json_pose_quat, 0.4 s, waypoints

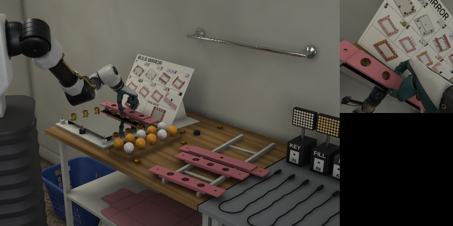R 545 -541 60, 0 0 -100, 50 -87 0, 43, tips 15 18 124, 24 77 125, 6 77 125, -10 43 56, -22 42 51. Base. Camera -1511 -270 779, 92 -21 -34, -23 -97 -1
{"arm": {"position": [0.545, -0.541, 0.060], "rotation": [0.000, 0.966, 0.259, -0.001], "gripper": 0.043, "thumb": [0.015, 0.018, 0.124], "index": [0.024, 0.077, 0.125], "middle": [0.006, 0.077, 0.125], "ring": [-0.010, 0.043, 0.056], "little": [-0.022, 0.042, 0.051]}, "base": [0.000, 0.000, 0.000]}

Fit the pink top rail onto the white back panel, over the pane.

{"arm": {"position": [0.545, -0.539, 0.058], "gripper": 0.029, "thumb": [0.019, 0.060, 0.108], "index": [0.021, 0.054, 0.119], "middle": [0.006, 0.055, 0.118], "little": [-0.021, 0.042, 0.051]}}
